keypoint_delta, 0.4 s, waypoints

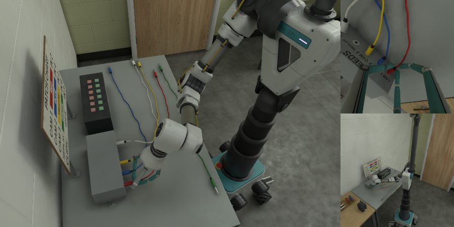R -88 876 391, -39 91 -12, 53 12 -84, 15, tips 0 -17 199, 10 7 198, -10 6 199. Base. Camera 920, 3 77 64, 100 -4 0

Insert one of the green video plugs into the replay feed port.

R501500501492498513509502486t500495501i508504501m491505501 B500500500
